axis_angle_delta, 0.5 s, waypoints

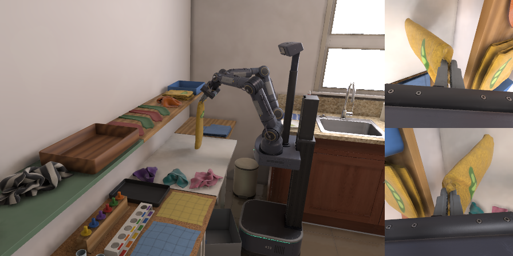R 589 -64 1177, 57 18 -80, -82 -1 -58, 4. L 587 53 1178, 57 -16 -80, 82 1 58, 4. Base. Camera 70 2009 1670, 27 -90 -33, -96 -29 1

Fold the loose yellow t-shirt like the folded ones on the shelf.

right position: -2.3 0.0 -5.1; rotation: -0.02 1.00 -0.02 5.2; gripper: 0.3
left position: -2.3 -0.1 -5.1; rotation: 0.00 1.00 0.00 5.3; gripper: 0.6
base: 0.0 0.0 0.0
